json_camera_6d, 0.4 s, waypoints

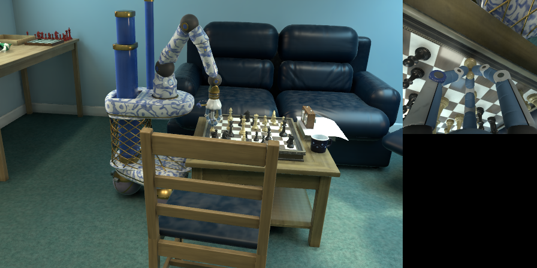R 65 -60 2183, -3 93 37, 13 -36 92, 9, tips 0 -12 146, 11 6 146, -11 7 146. Base. Camera 839, 3 -93 -36
{"arm": {"position": [0.065, -0.060, 2.183], "rotation": [-0.990, -0.081, 0.112, 0.134, -0.363, 0.922], "gripper": 0.009, "thumb": [0.000, -0.012, 0.146], "index": [0.011, 0.006, 0.146], "middle": [-0.011, 0.007, 0.146]}, "base": [0.000, 0.000, 0.000]}

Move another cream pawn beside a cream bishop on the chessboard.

{"arm": {"position": [0.088, -0.098, 2.213], "rotation": [-0.990, -0.081, 0.112, 0.134, -0.363, 0.922], "gripper": 0.000, "thumb": [0.000, -0.004, 0.143], "index": [0.002, 0.001, 0.141], "middle": [-0.002, 0.002, 0.141]}, "base": [0.000, 0.000, 0.000]}
